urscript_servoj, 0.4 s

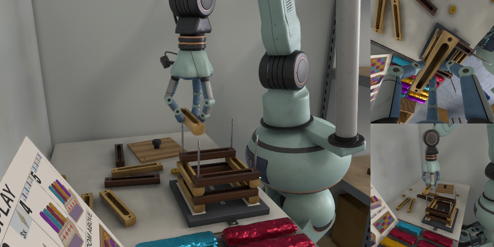R joints -32 3 115 -6 55 -144, 326 198 232, 0 0 -100, -100 2 0, 33, tips 0 -26 147, 20 12 147, -20 13 146. Torso joints 248. Base. Camera 538 885 444, -26 -92 -31, -96 27 0
servoj([-0.5501, 0.0474, 2.0018, -0.1028, 0.9603, -2.5165])
rq_move(196)
set_thumb([0.000, -0.026, 0.147])
set_index([0.020, 0.012, 0.147])
set_middle([-0.020, 0.013, 0.146])
set_torso([0.248])
set_base([0.000, 0.000, 0.0000])

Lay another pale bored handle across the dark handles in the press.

servoj([-0.5708, 0.0152, 2.0648, -0.1046, 0.9379, -2.4975])
rq_move(222)
set_thumb([0.000, -0.007, 0.139])
set_index([0.015, 0.000, 0.142])
set_middle([-0.015, 0.000, 0.142])
set_base([0.000, 0.000, -0.0001])
